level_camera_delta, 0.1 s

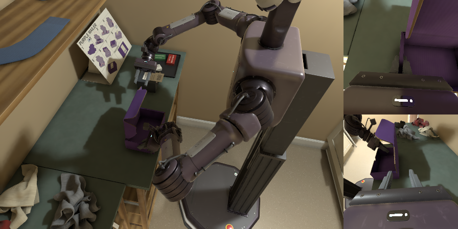R -127 856 969, -22 48 -85, -97 -4 24, 46. L -108 976 664, -66 74 15, 22 0 97, 9. Base. Camera 1823, 3 75 66, 100 -4 0

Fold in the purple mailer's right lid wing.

R474538491501501495500 L500505499500500499496 B500500500
